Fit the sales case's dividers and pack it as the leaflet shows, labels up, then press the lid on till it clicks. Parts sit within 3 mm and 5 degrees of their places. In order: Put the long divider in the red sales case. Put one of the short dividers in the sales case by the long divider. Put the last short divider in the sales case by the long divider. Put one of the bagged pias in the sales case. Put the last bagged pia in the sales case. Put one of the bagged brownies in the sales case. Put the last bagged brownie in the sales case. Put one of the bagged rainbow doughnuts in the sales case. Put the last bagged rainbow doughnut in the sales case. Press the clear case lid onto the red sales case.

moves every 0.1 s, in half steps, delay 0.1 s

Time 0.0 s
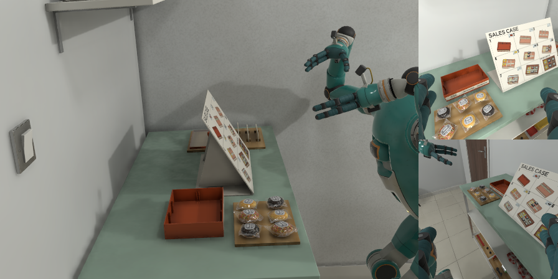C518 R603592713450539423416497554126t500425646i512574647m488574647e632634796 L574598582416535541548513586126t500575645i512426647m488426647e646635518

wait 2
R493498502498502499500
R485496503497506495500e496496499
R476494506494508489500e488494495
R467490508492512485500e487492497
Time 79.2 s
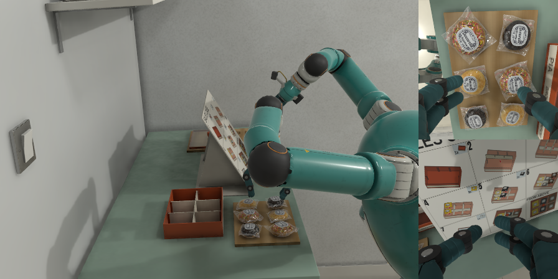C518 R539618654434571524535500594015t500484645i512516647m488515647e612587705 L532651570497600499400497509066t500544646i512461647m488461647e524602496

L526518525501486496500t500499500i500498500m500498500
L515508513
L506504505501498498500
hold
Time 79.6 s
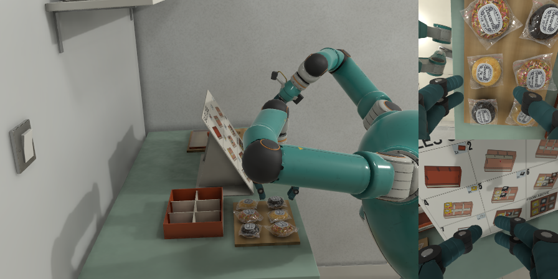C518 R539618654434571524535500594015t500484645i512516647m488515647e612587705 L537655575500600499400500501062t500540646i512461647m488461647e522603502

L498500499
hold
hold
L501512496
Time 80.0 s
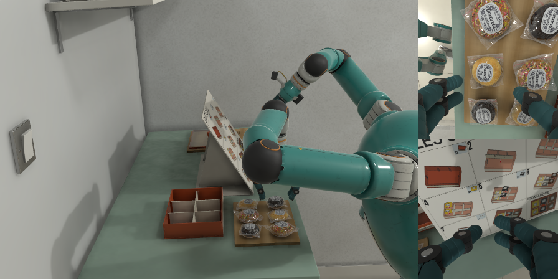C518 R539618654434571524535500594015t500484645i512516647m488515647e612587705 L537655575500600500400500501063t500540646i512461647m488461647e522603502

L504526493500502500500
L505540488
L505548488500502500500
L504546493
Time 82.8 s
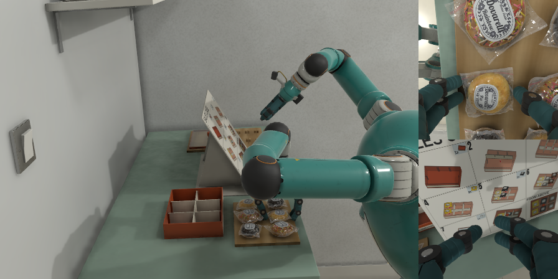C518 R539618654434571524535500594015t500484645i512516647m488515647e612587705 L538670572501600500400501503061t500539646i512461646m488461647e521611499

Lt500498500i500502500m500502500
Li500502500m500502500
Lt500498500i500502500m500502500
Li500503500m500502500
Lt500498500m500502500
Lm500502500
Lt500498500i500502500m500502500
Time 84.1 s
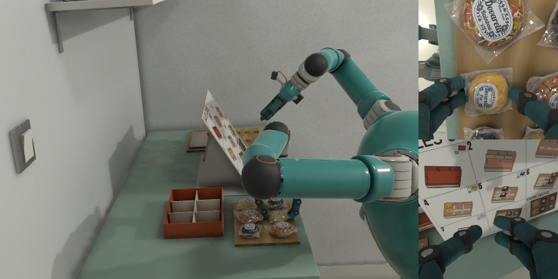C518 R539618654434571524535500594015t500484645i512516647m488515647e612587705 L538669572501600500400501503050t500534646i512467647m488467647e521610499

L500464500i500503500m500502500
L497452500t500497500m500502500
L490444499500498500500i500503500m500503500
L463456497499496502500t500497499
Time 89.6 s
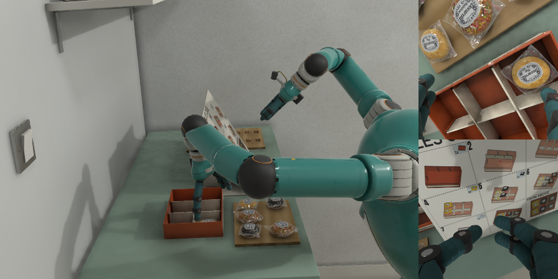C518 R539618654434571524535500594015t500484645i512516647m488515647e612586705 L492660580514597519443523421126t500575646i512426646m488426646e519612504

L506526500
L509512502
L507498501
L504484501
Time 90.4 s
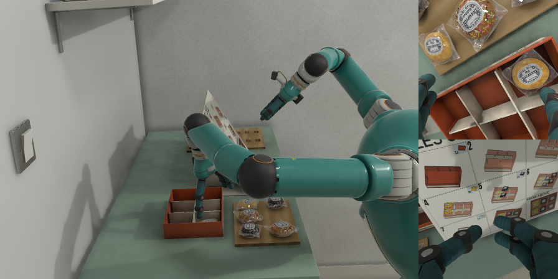C518 R539618654434571524535500594015t500484645i512516647m488515647e612586705 L493657579513598517443522421126t500573646i512429647m488428646e519612503

L481506449478500516500t500490500i500511500m500512500
L483510456480500514500t500493500i500511500m500512500
L486508467485500511500t500494500i500512500m500512500
L491504479491500508500t500494500i500512500m500512500
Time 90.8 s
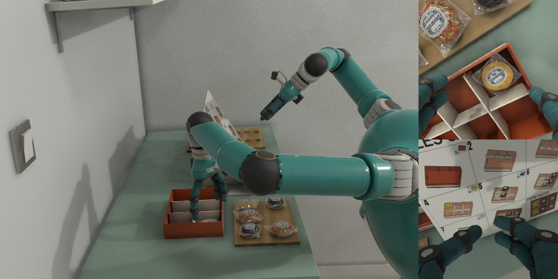C518 R539618654434571524535500594015t500484645i512516647m488515647e612586705 L489659569503600503442504419098t500560646i512444647m488445647e521609501

L496502489495500503500t500494500i500510500m500505500
Lt500493499i500505500m500505500
Lt500492499i500503500m500504500
Lt500494500i500501500m500501500
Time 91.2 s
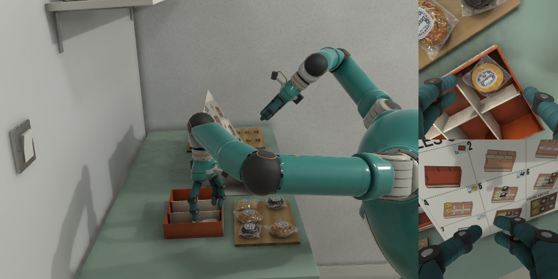C518 R539618654434571524535500594015t500484645i512516647m488515647e612586705 L488659566500600500441500419081t500552646i512455647m488453646e521609500

Lt500494501i500509500m500508500
Lt500499500i500501500m500501500
Lt500499500i500502500m500502500
L500500500500498500500t500488499i500508499m500509499
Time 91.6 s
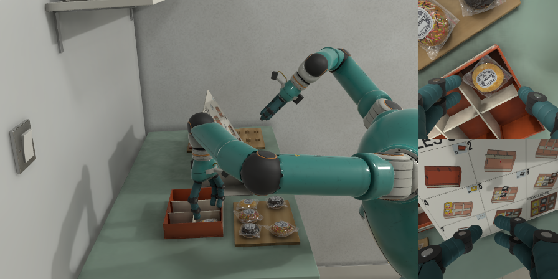C518 R539618654434571524535500594015t500484645i512516647m488515647e612586705 L488659567500600500441500419071t500547646i512459647m488458646e521609500

L500502500500496500500t500495500i500508500m500507500
L500504500500492500500t500489500i500512500m500512500
L500506497500488500500t500488500i500512500m500512500
L500508497500484500500i500512500m500512500
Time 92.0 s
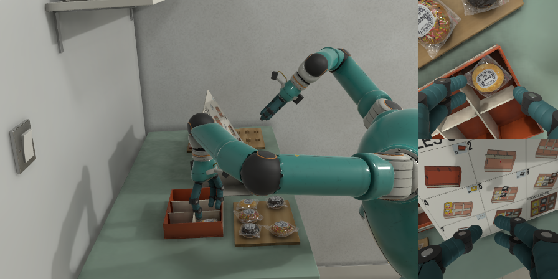C518 R539618654434571524535500594015t500484645i512516647m488515647e612586705 L488660567500600500445500416054t500538646i512468647m488467646e521609500

L500508497500484500500t500488500i500512500m500512500
L501506498502486501500t500488500i500512500m500511500
L501504498502490501500t500488500i500505500m500510500
L501502498500494500500t500495500i500505500m500505500
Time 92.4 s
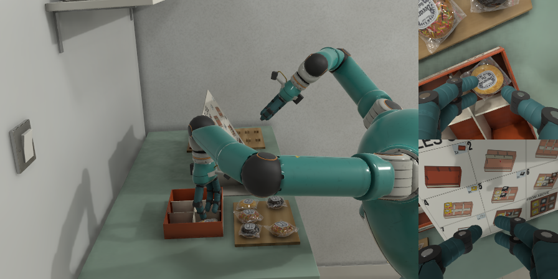C518 R539618654434571524535500594015t500484645i512516647m488515647e612586705 L488661566500600500455500411025t500523646i512481647m488480646e521609499

L500502500500496500500t500497500i500501500m500501500
L500506500t500488495i500511497m500509497
L500514500t500497500i500502500m500501500
L498520499t500493498i500505499m500505499
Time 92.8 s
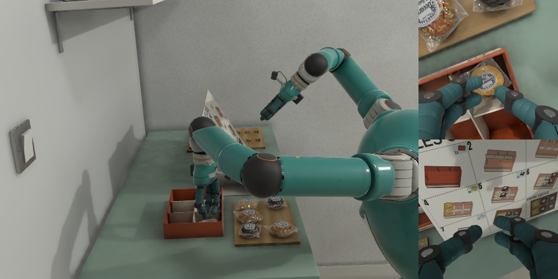C518 R539618654434571524535500594015t500484645i512516647m488515647e612586705 L488662566500600500457500410009t500513644i512487646m488487645e521610499

L498524499t500504502i500497501m500497501
L500522500i500497501m500498501
Re501500498 L502518501e500500500
L500512500500504500500
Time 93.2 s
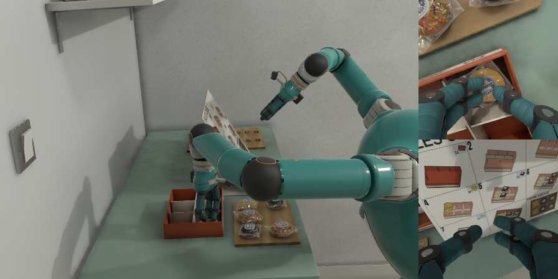C518 R539618654434571524535500594015t500484645i512516647m488515647e612586705 L488667566500600500457500410012t500515645i512486646m488486646e521611499

L497504500500512500500
L496502502500518500500
L499504502500520500500t500501501m500499501
L499502502500520500500
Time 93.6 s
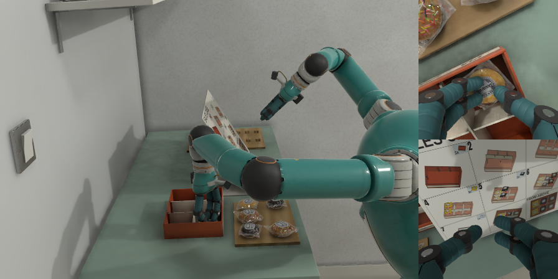C518 R539618654434571524535500594015t500484645i512516647m488515647e612586705 L488668566500600500448500414012t500515645i512486646m488486646e521611499

L499502502500520500500t500501501
L497502503500518500500t500501500i500498500
L496502502500518500500m500498500
L497502500500516500500i500498501
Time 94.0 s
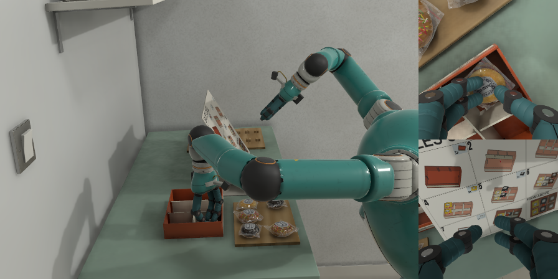C518 R539618654434571524535500594015t500484645i512516647m488515647e612586705 L488668566500600500437500423013t500516646i512485646m488486647e521612499

Lt500501500m500497501
L500498500t500505500i500495501m500493501
L500490500t500506500m500493501
L497482503t500506500i500495500m500493500
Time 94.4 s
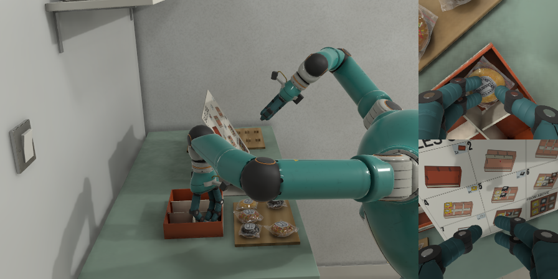C518 R539618654434571524535500594015t500484645i512516647m488515647e612586705 L488667566500600500433500426018t500518645i512483647m488483647e521612499

L493478508t500502500m500495500
L490478512t500499500i500500499m500501500
L485484514t500498500i500502500
L488490511i500502500m500503500
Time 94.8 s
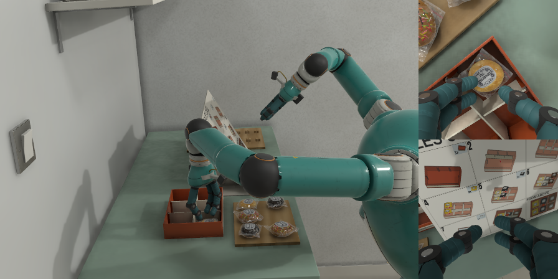C518 R539618654434571524535500594015t500484645i512516647m488515647e612586705 L486663568500600500433500426025t500521645i512480647m488479647e520610501

hold
hold
hold
L501502498499498502500i500501500m500501500
L503502497499494502500t500492498i500506498m500507498
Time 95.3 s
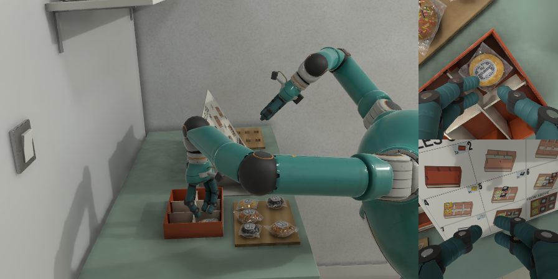C518 R539618654434571524535500594015t500484645i512516647m488515647e612586705 L485662569500600500433500426022t500520645i512481647m488481647e520610503

L504502495500488500500t500497500i500504500m500504500
L505504494500484500500t500493498i500506498m500506498
L507506495500482500500t500485494i500512496m500512496
L508504494500482500500t500497499i500502499m500503499
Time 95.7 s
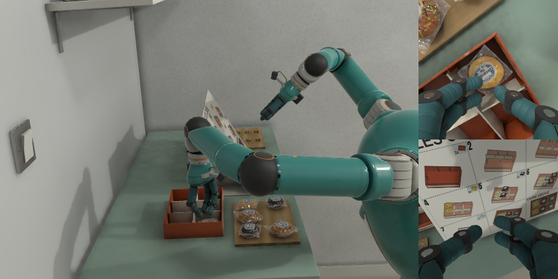C518 R539618654434571524535500594015t500484645i512516647m488515647e612586705 L485663568500600500439500421013t500515645i512486646m488486646e520610502

L507504492500482500500t500505503i500497502m500497502
L507504492500484500500t500509504i500493503m500493503
L507504492500484500500
L507504495501484498500
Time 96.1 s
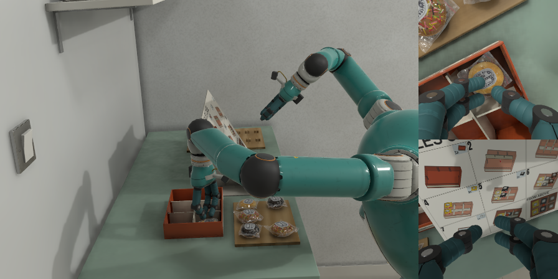C518 R539618654434571524535500594015t500484645i512516647m488515647e612586705 L487663567499600500450499414010t500514645i512487646m488487646e521610500

L507504495501484498500t500501500
L505504494500486500500
L504510495500490500500
L501514498
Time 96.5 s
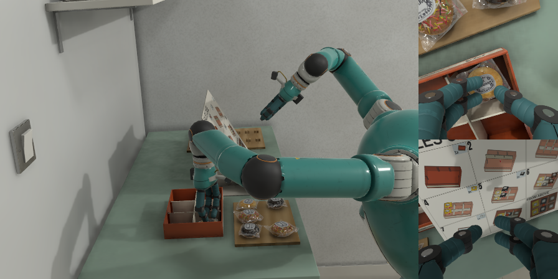C518 R539618654434571524535500594015t500484645i512516647m488515647e612586705 L488664566499600500460500408013t500516645i512485647m488485647e521610499

L500514500
L500512500500502500500
L500506500500510500500
L498504499500520500500
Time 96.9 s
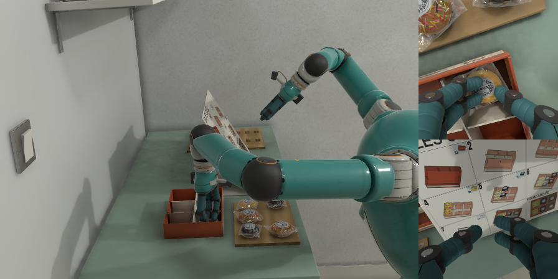C518 R539618654434571524535500594015t500484645i512516647m488515647e612586705 L489667565499600500461500408013t500516645i512485647m488485647e521611498

L498502499500524500500
L500502497500524500500t500501501
L500502497499524502500m500499500
L500502497499522502500e503494500
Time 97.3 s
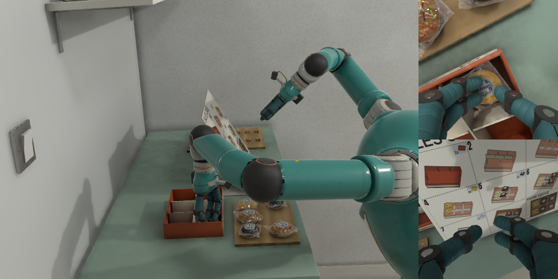C518 R539618654434571524535500594015t500484645i512516647m488515647e612586705 L488667565500600500447500415013t500516645i512485647m488486647e521612498

L501502498498514499500
L500498500t500504500i500497500m500495500
L500492500i500496500m500494501
L500486500i500496500m500494501
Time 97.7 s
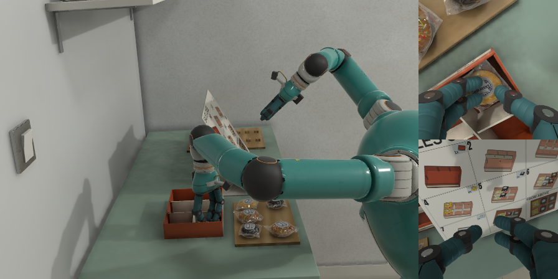C518 R539618654434571524535500594015t500484645i512516647m488515647e612587705 L488667565500600500438500421015t500517646i512484647m488485646e521611498

L495480503i500496500
L489476509i500499500m500499500
L487480512m500501500
L485488511i500501500
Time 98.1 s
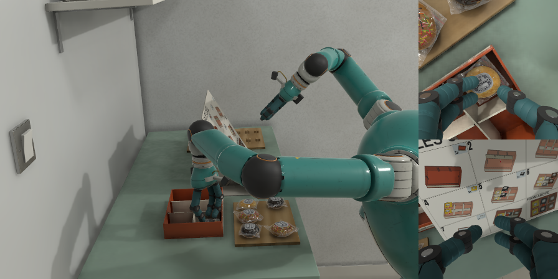C518 R539618654434571524535500594015t500484645i512516647m488515647e612587705 L487663566500600500438499421023t500520646i512480647m488480647e521610500

L491494508i500501500m500502500
hold
L500500500
hold
